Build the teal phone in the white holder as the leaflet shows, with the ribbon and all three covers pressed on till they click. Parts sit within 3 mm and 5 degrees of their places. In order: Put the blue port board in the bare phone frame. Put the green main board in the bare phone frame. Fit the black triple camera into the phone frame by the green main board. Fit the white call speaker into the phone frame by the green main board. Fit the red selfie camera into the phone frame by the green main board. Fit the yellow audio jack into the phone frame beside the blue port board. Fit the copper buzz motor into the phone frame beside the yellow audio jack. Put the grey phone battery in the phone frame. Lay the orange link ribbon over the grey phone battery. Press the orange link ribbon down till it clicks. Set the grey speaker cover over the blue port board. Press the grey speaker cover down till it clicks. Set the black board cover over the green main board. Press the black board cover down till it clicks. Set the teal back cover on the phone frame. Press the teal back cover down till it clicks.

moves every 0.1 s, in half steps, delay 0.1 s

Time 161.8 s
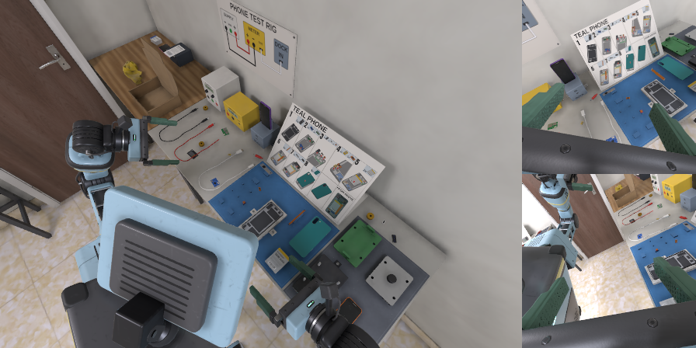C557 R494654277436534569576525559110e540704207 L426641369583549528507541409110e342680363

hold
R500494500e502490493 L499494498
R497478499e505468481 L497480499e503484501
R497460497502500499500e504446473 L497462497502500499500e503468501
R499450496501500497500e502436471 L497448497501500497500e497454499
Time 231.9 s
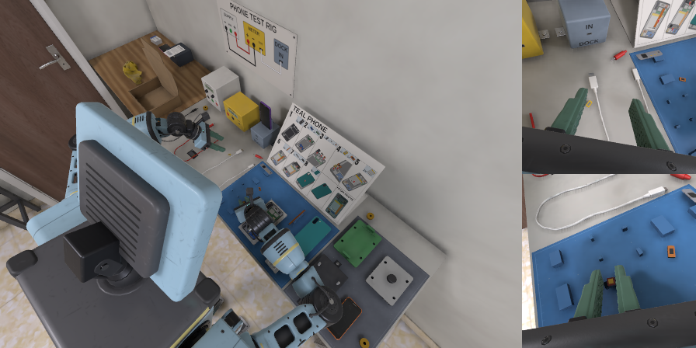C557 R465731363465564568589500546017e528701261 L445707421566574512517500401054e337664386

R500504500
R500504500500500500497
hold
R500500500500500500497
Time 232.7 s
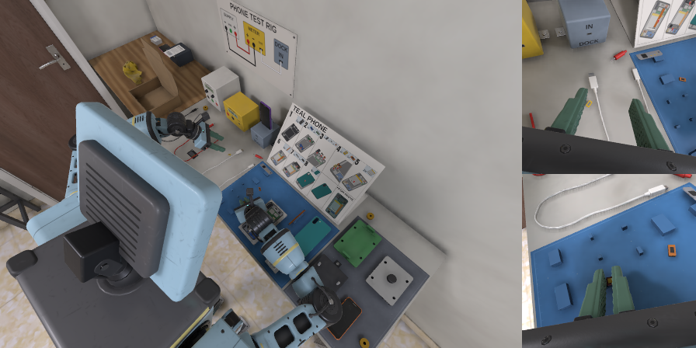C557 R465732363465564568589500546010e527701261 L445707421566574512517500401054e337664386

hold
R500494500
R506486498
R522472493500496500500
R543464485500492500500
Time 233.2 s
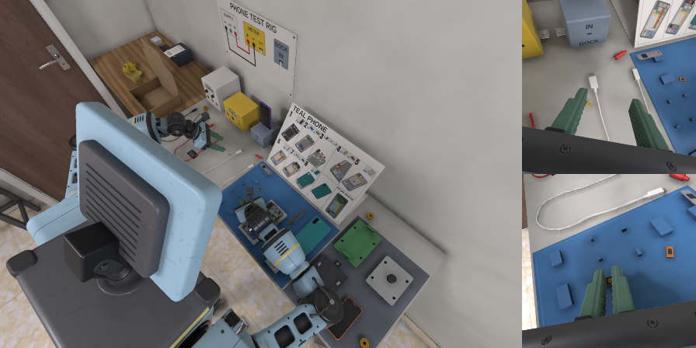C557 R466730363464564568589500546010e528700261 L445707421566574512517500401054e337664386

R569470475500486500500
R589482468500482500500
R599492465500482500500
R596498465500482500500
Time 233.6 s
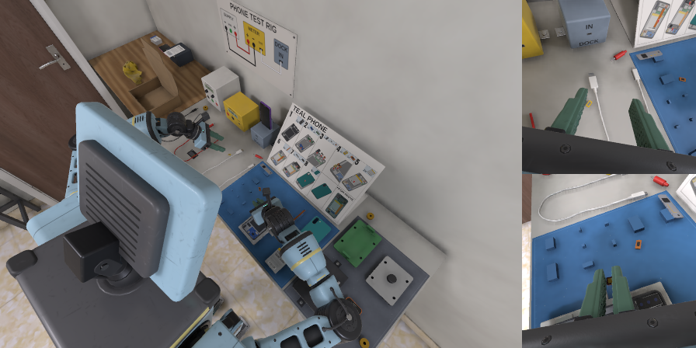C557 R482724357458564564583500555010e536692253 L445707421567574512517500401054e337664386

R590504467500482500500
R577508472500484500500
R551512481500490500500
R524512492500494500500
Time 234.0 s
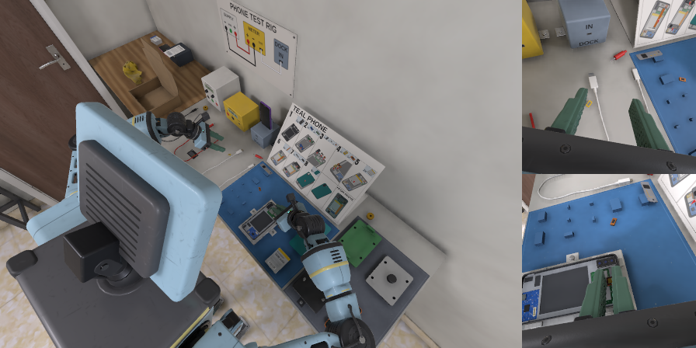C557 R500725350451564559576500565010e541688242 L445707421566574512517500401054e337664386

R508508497
hold
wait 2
R500502500
R500504500
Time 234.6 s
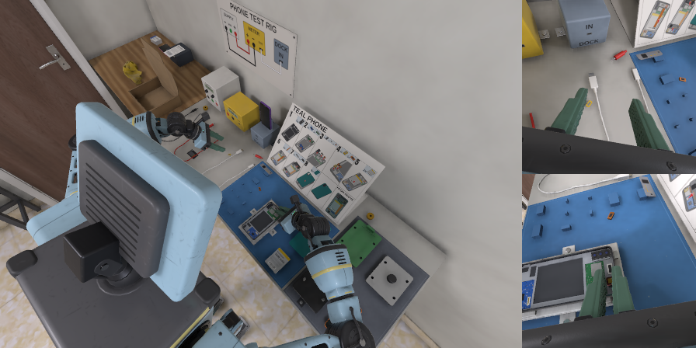C557 R501727349450564558575500566010e541689241 L445707421566574512517500401054e337664386

R498508501
R498508501
R500506500
hold
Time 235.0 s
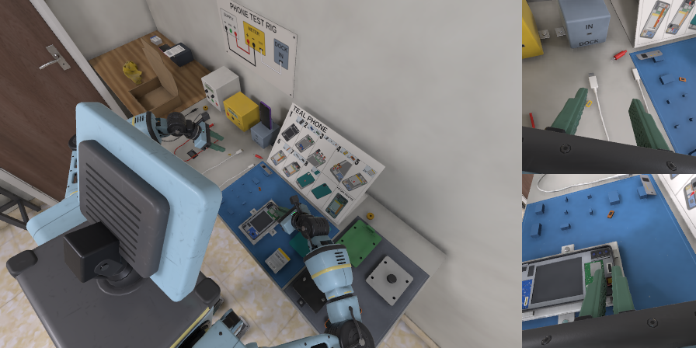C557 R501728349450564558575500566010e541689241 L445707421566574512517500401054e337664386

R500502500
hold
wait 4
R500500500499500498500
Re502490503
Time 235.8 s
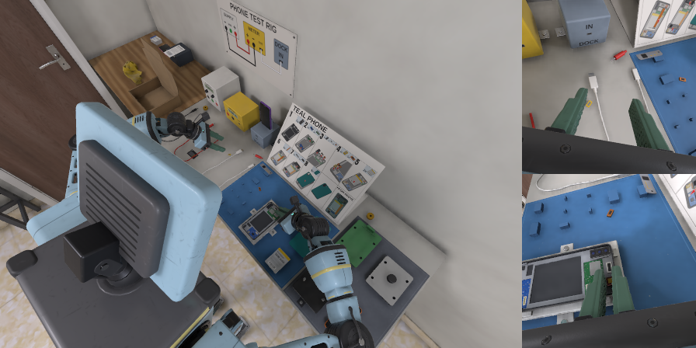C557 R501728349450564558575500566010e540689241 L445707421566574512517500401054e337664386

hold
hold
hold
hold
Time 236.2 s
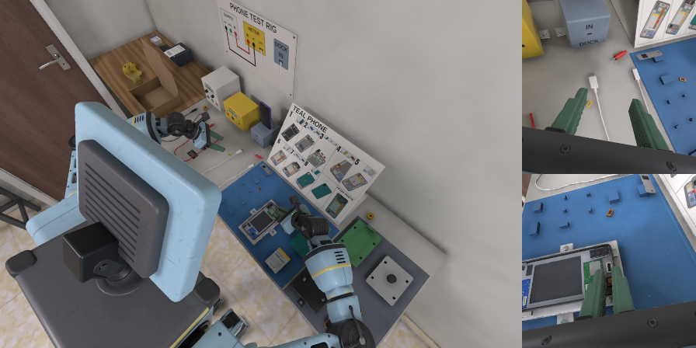C557 R501728349450565557575500566010e541688241 L445707421566574512517500402054e337664386

R500498500501500502500
R500498500502500503500
hold
hold
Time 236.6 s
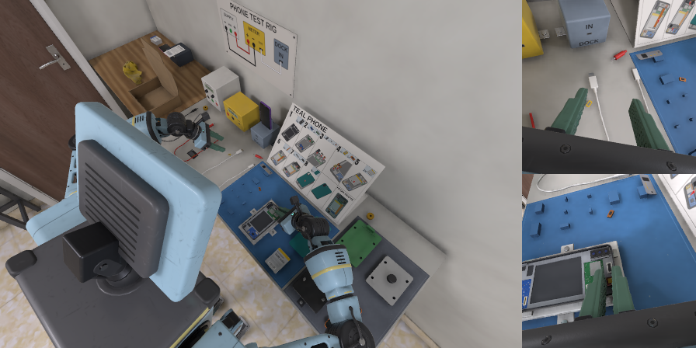C557 R501728349449564558575500566010e541689241 L445707421566574512517500401054e337664386

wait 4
R499500498499500498500
hold
R500500500
hold
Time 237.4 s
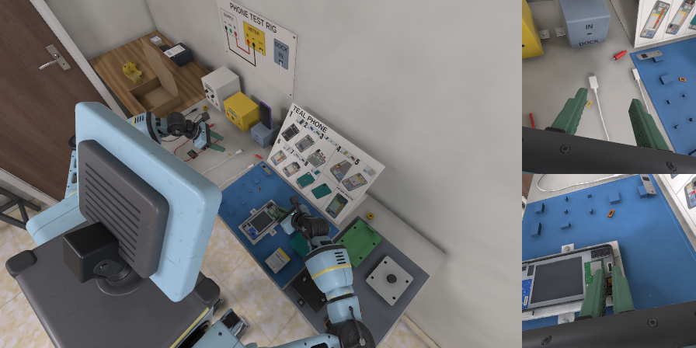C557 R501728349450564558575500566010e541688241 L445707421566574512517500401054e337664386

hold
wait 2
R498500501499500498500
hold
R500500500
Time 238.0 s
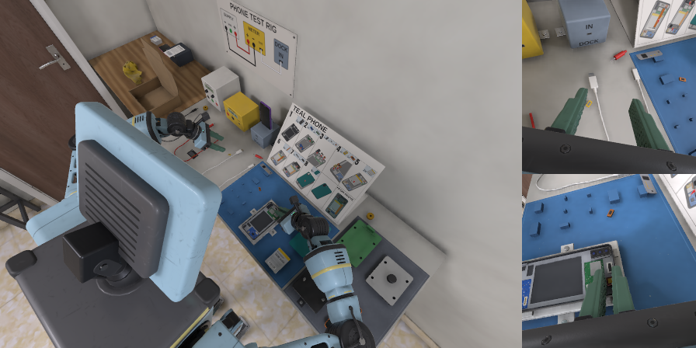C557 R501728349450565557575500566010e541688241 L445707421566574512517500401054e337664386

hold
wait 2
R500500500500500500505
hold
hold
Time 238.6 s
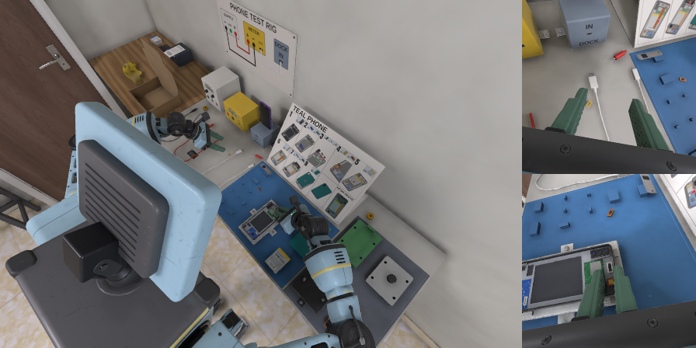C557 R501728349450565557575500566014e541688241 L445707421566574512517500401054e337664386

hold
R500498500
R500492500
R502486499
R503482498
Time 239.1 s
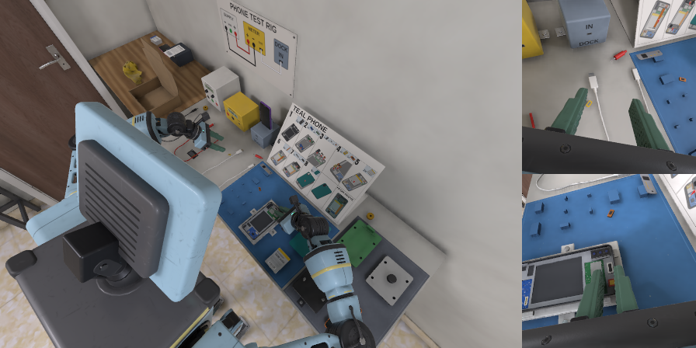C557 R501728349450565557575500566015e541688241 L445707421566574512517500401054e337664386

R503486498500500500508
R502492499
hold
hold
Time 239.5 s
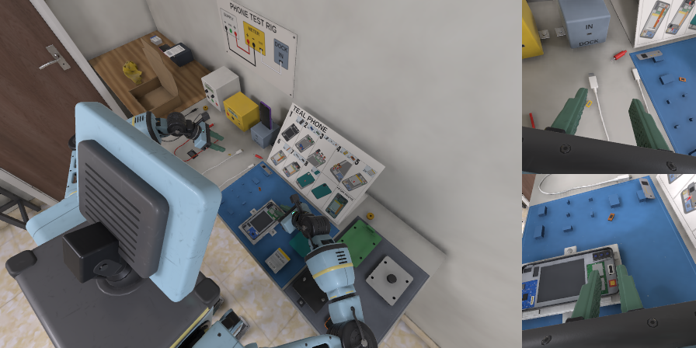C557 R501725349450565557575500566023e541687241 L445707421566574512517500401054e337664386

hold
hold
R504484489 L501508504501506502466
R510464477 L502520509501512502500
R523446457500504500500 L505536514500520503500
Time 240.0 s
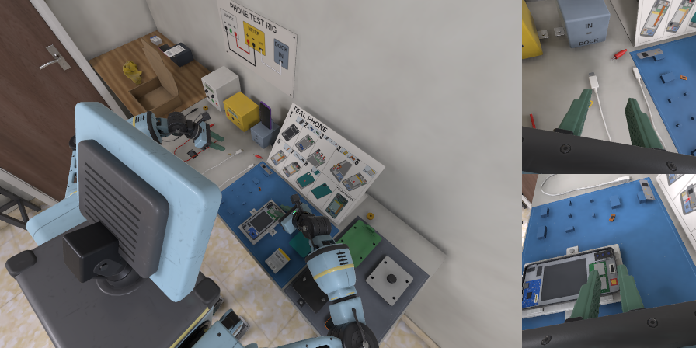C557 R502724348450565557575500566023e542686240 L445708421566574511516500401045e337665386

R531438439500510500500 L505548519500526503500
R539444423499520498500 L504554522502530503500
R545454413497528500500 L504556522502530503500
R547460406497530500500 L505554519502530503500
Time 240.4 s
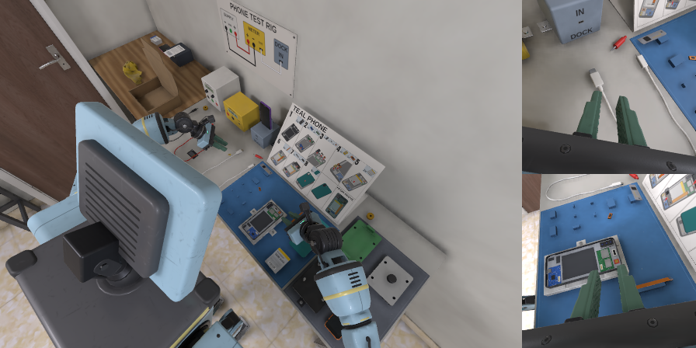C557 R509711333457566562582499557023e545679226 L447718425565576497494501400020e343669388

R547462406497530500500 L503550518502526503500
R548462408497532500500 L501536512503516500500
R548462408496532498500 L500522507503508500500
R547462406496530498500
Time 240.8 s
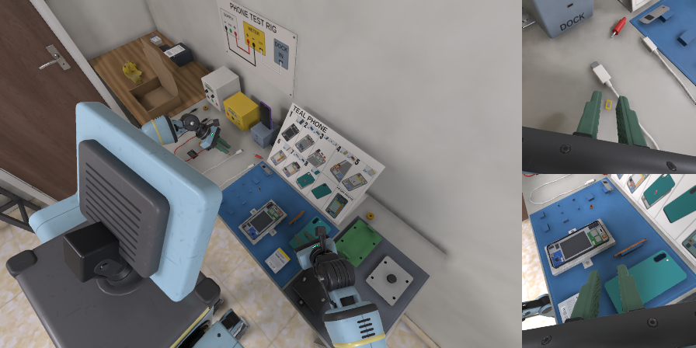C557 R520702313474567569593500536023e543669201 L447727429564576488478502402020e351675389

R547462406497530500500 L500502500
R547462406496532501500
R548462408496532501500
R548462408497530500500e423454413
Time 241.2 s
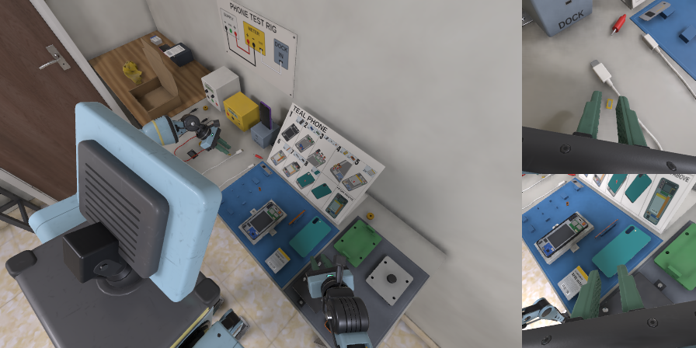C557 R530694292491569571599500513023e532656178 L447728429563577488478503403020e352675389

R546464412497528500500
R535472431497524500500 L500500500
R524482452498516501500
R513492478498508501500
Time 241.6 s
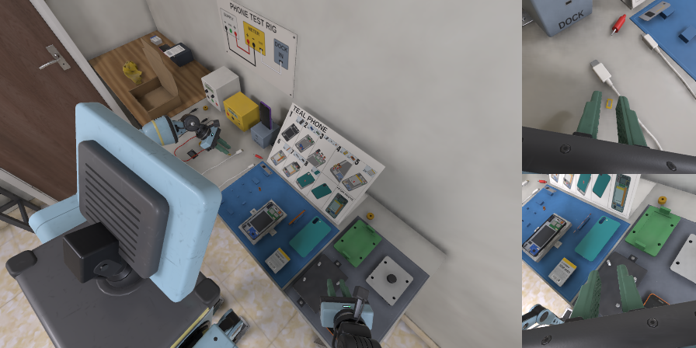C557 R537687277504570571600500495023e516647163 L447728429563577488478503403020e352675389

R505498494
hold
hold
L503504498500500500497
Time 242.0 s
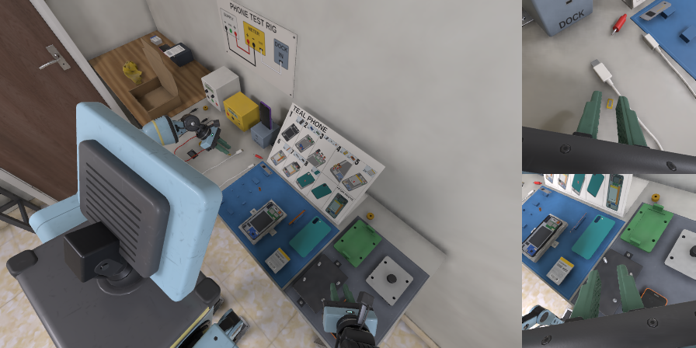C557 R539686274506571570600500491023e513646161 L447728429563577488478503403020e352675389

L506510495
L508518494498498501497
L507520492
L504518495
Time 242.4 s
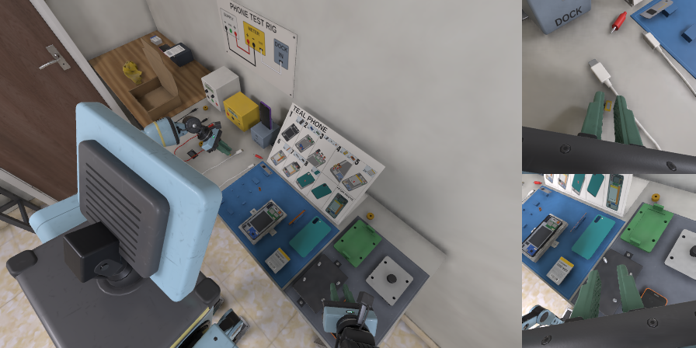C557 R539686274506571570600500491023e513646161 L449731428563577488479502402014e352676389

L503512498
L503508500
L500504500
hold
L500504500500498500497
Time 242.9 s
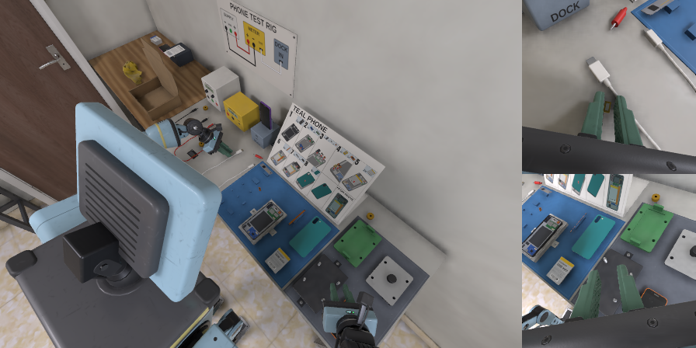C557 R539686274506571570600500491023e513646161 L449733427563577488479502402014e353677389

hold
L500504500500500500500
L501504502500500500497
hold
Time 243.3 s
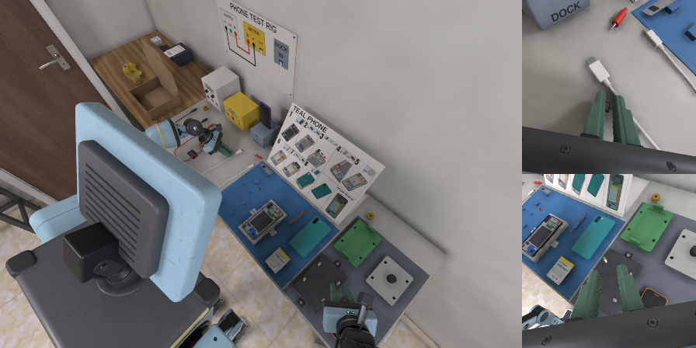C557 R539686274506571570600500491023e513646161 L449733427563576488479502402011e353677389

L498504501500500500497
hold
hold
hold
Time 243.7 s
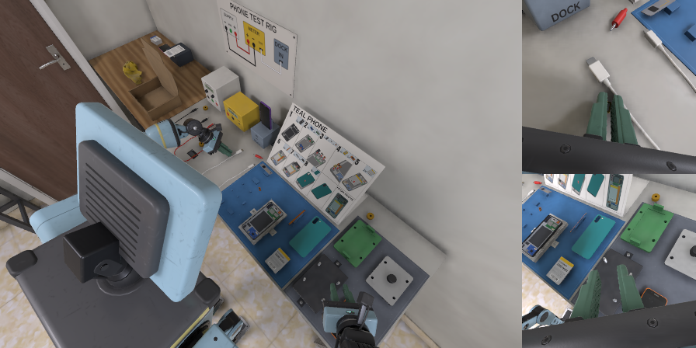C557 R539686274506571570600500491023e513646161 L449733427564576488479502402007e353678389

hold
L500498500
L502490496
L505472481500494500500
L510458460500488500500e470468500
L517456437500482500500
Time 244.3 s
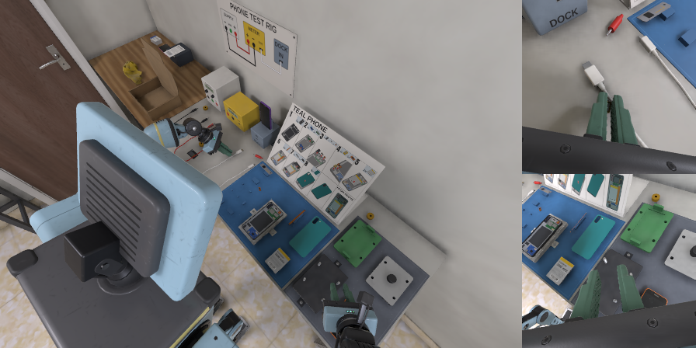C557 R539686274506571570600500491023e513646161 L450730425563576489481502402007e351676389

L523464417500478500500
L523482407500474500500
L525494403499472498500e486504495
L527498399497472500500e500518497
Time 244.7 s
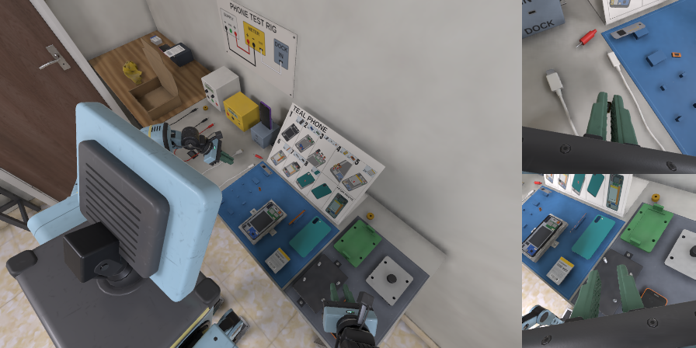C557 R539686274506571570600500491023e513646161 L454724407564577502500503400007e345670388

L525500398497472500500
L525498401499470498500
L525500398498470501500
L525498401498470501500
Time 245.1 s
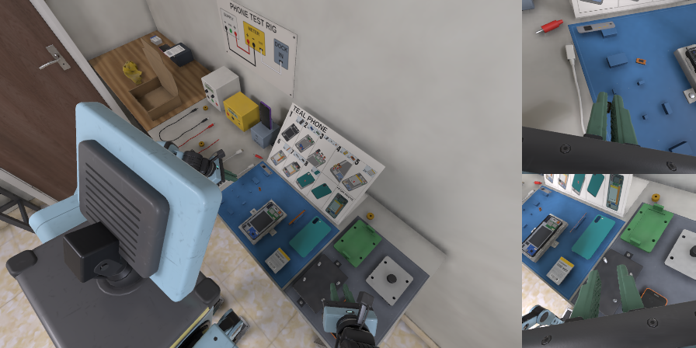C557 R539686274506571570600500491023e513646161 L459724385562577515521502402007e347675388

L526498402500468500500e581540504
L526498402499468498500e598534501
L525500401499470498500e611534494
L525500401498470501500e624542481
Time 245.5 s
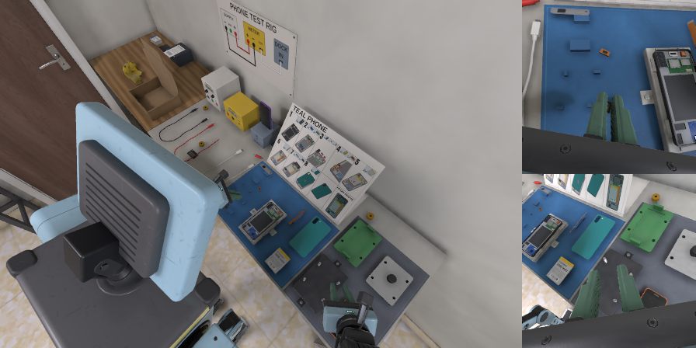C557 R539686274506571570600500491023e513646161 L464723364558576529543502410007e364683389

L523502402498470501500e632546465
L523504407498472501500e629526462
L519508420498476501500e616500464
L513508448500484500500e581490474
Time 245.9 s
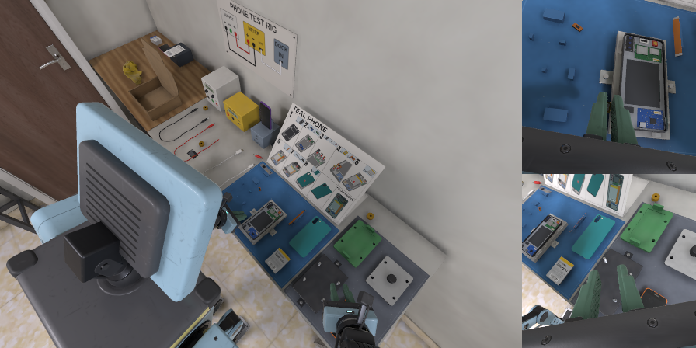C557 R539686274506571570600500491023e513646161 L469724343551576540561501421007e391691382

L505512474501492502500e540492487
Le516494495
L499504498498500501500
hold
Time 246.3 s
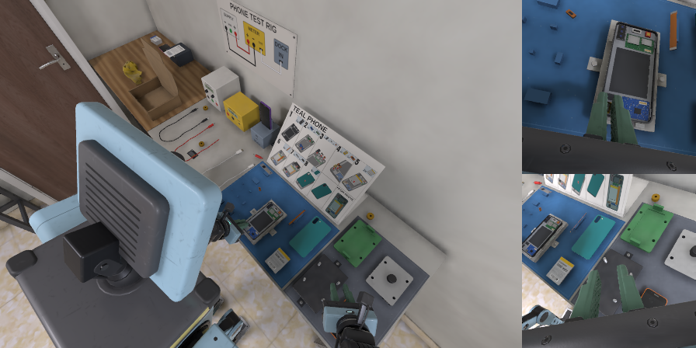C557 R539686274506571570600500491023e513646161 L470726338548576544565502424007e402689378

hold
L502502499500498500500e506494501
L501506502e508488501
L501508502500498500500e508486501
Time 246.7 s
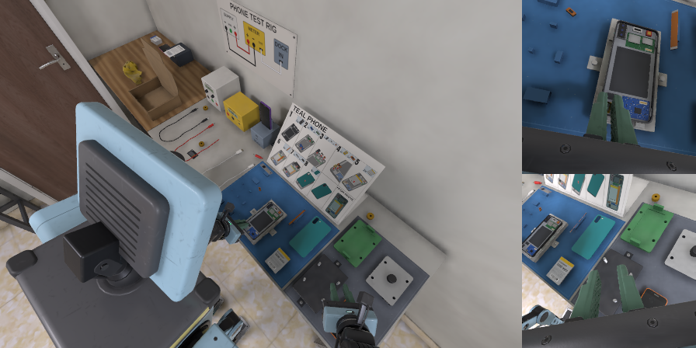C557 R539686274506571570600500491023e513646161 L470726338548576543566502425007e402689379

L501510502e507486502
L500506500500498500500e508486501
L500504500e507486502
Le504490502
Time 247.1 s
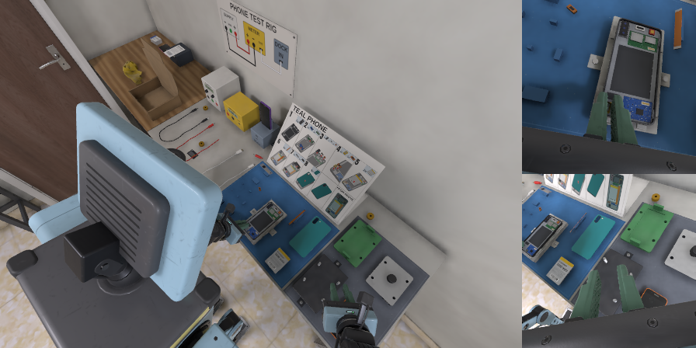C557 R539686274506571570600500491023e513646161 L470728338547576544567502426007e404686379

hold
hold
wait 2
L500500500498502501500e501490502
Le502482506
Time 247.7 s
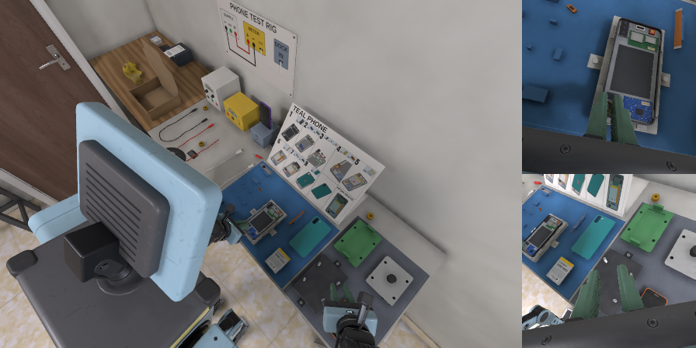C557 R539686274506571570600500491023e513646161 L470728338547576544567502426007e405684379

hold
hold
hold
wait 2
Le503492500
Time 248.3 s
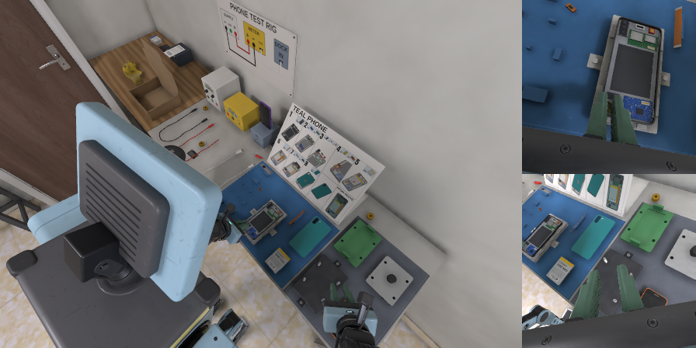C557 R539686274506571570600500491023e513646161 L470728338547577543566502425007e405682380

L500500500502500499500
Le506488501
hold
hold
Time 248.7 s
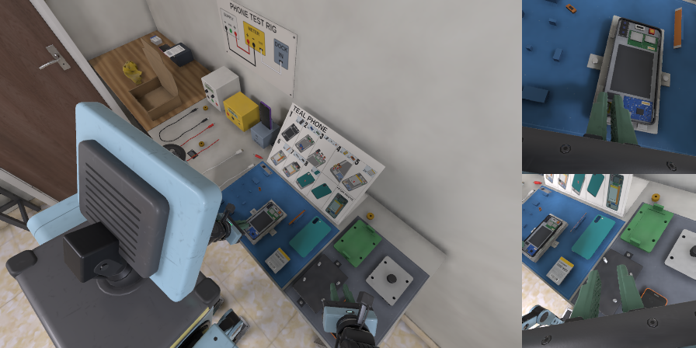C557 R539686274506571570600500491023e513646161 L470728338547576544567502425007e406680380

L500500500
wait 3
Le504486502
hold
hold
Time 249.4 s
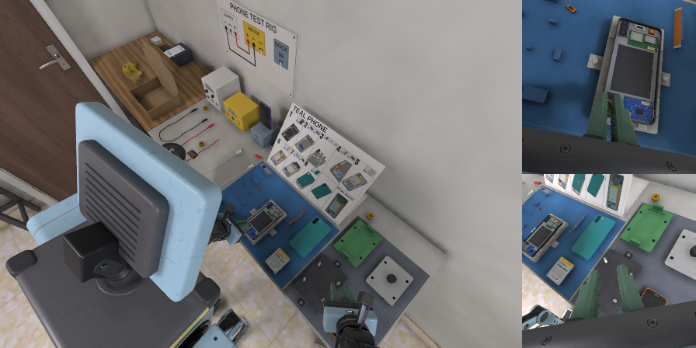C557 R539686274506571570600500491023e513646161 L471728338548576544566502425007e406679380

hold
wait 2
L500500500500500503500
hold
L501500502498500501500
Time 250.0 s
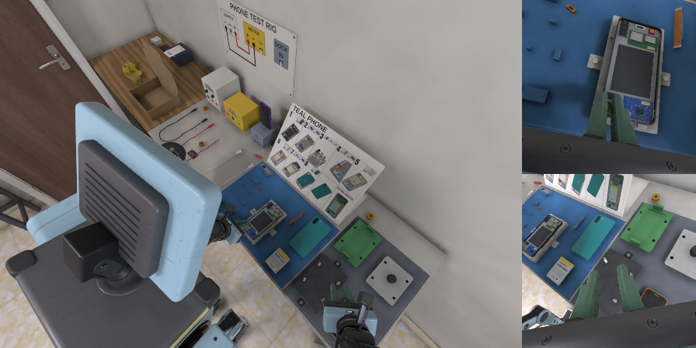C557 R539686274506571570600500491023e513646161 L470728338547577544566502425007e406678380

hold
L498500501
hold
hold
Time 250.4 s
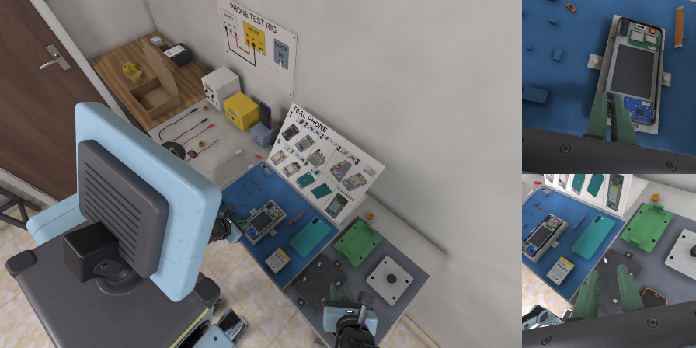C557 R539686274506571570600500491023e513646161 L470728338546577543566502425007e406678381

hold
L500500500502500499500
L500500500503500498500
hold
hold
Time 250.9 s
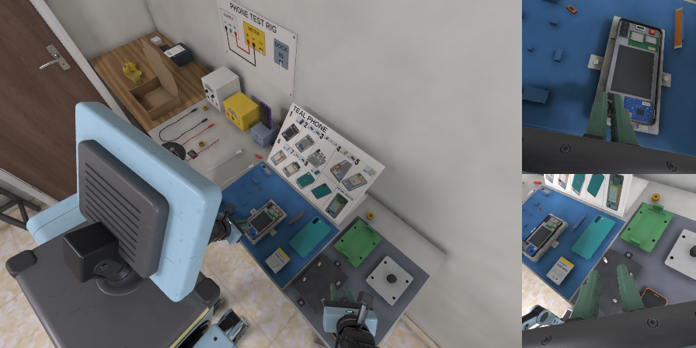C557 R539686274506571570600500491023e513646161 L470728338547576544567502425007e406678380

hold
hold
hold
hold
hold
L502500499498500501500
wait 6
L498500501498500501500
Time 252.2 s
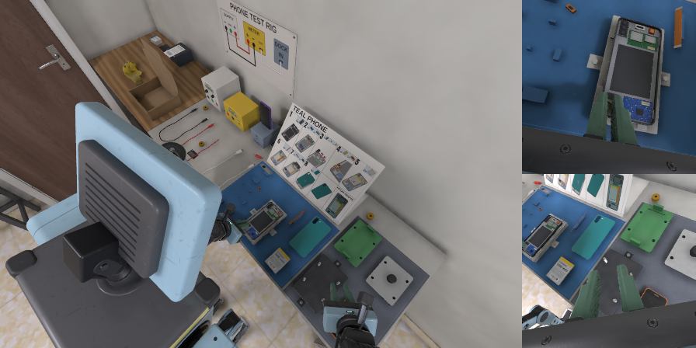C557 R539686274506571570600500491023e513646161 L471728338547577544566502425007e406678380

hold
hold
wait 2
L500500500500500500506
hold
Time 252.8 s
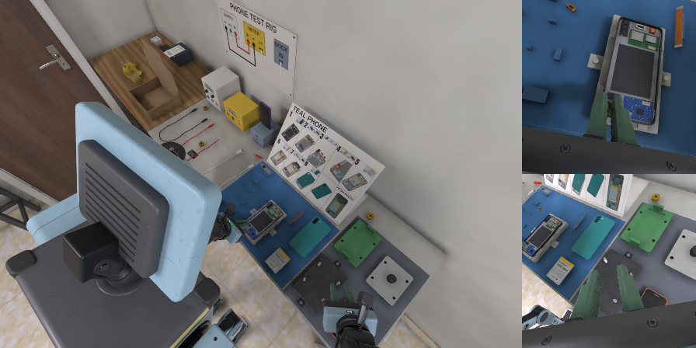C557 R539686274506571570600500491023e513646161 L470728338546577543566502425007e406678381

hold
hold
L500496500
L500492500
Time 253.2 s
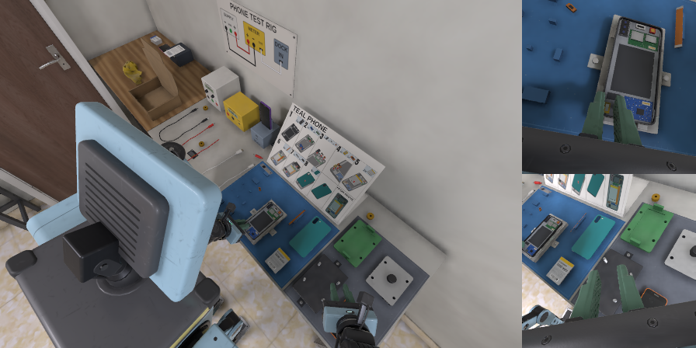C557 R539686274506571570600500491023e513646161 L470728338546577543566502425013e406678381

L499488498e506486501
L498484497e510478503
L498484497500500500507e508478501
hold
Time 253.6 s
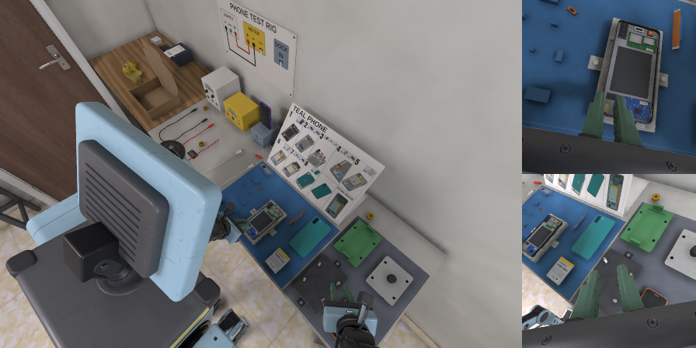C557 R539686274506571570600500491023e513646161 L470725338547577543566502425013e407675381

hold
hold
hold
hold
L505496516502506499510
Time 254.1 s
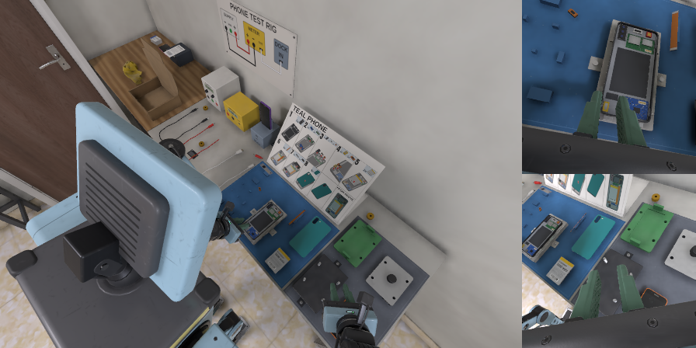C557 R539686274506571570600500491023e513646161 L470724338546577543567502425020e408674381

L511496534503514498500
L518496559502522496500
L525498579504530495500
L530498593504534495500e411462535
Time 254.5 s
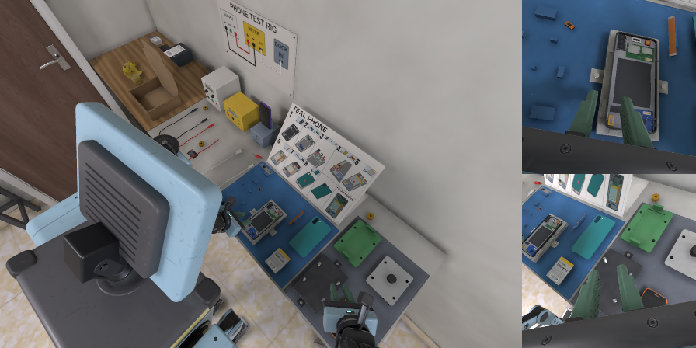C557 R539686274506571570600500491023e513646161 L472724342550576541561502421030e400671385

L530500595504536495500e413466528
L530500595502536493500e422472519
L530504593502536493500e434476512
L527510585502534493500e455482507
